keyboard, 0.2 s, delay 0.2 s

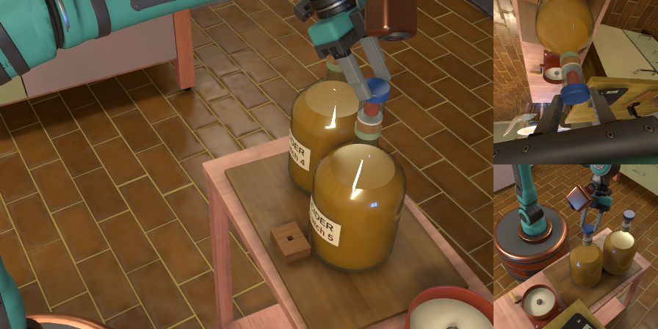R 181 593 771, 45 82 -36, 63 0 78, 45. Camera 975, -1 70 71, 100 1 0

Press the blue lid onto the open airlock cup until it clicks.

> z23
